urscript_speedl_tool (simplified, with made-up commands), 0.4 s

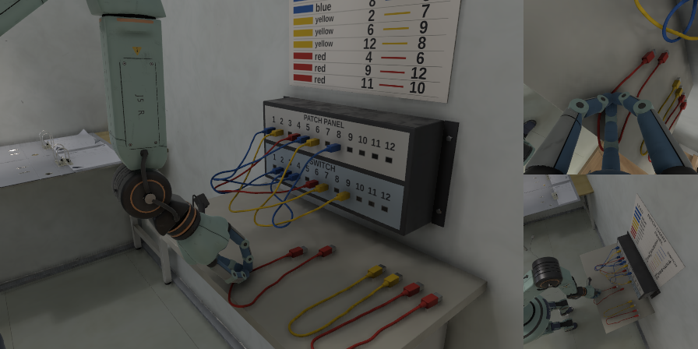R -48 398 604, 54 78 32, 78 -32 -54, 0, tips 0 -4 146, 5 6 148, -7 5 146. Base. Camera 414, -1 34 94, 100 3 0

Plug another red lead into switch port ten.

speedl(in_tool([-0.002, -0.001, -0.003, 0.00, 0.00, 0.00]), a=5)
rq_move(231)
set_thumb([0.000, -0.053, 0.016])
set_index([0.055, 0.033, 0.019])
set_middle([-0.046, 0.025, 0.019])
set_base([0.000, 0.000, 0.000])
